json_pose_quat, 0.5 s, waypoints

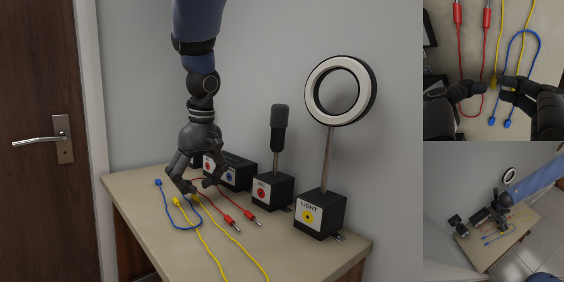R 778 34 39, 0 9 -100, -100 9 0, 21, tips 0 -23 157, 15 21 159, -15 21 159. Base. Camera 478 -466 304, 55 80 -23, 83 -56 2
{"arm": {"position": [0.778, 0.034, 0.039], "rotation": [0.030, -0.674, 0.738, 0.030], "gripper": 0.021, "thumb": [0.000, -0.023, 0.157], "index": [0.015, 0.021, 0.159], "middle": [-0.015, 0.021, 0.159]}, "base": [0.000, 0.000, 0.000]}

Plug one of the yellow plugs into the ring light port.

{"arm": {"position": [0.778, 0.035, 0.004], "rotation": [0.032, -0.676, 0.736, 0.031], "gripper": 0.019, "thumb": [0.000, -0.022, 0.158], "index": [0.015, 0.020, 0.160], "middle": [-0.015, 0.020, 0.160]}}
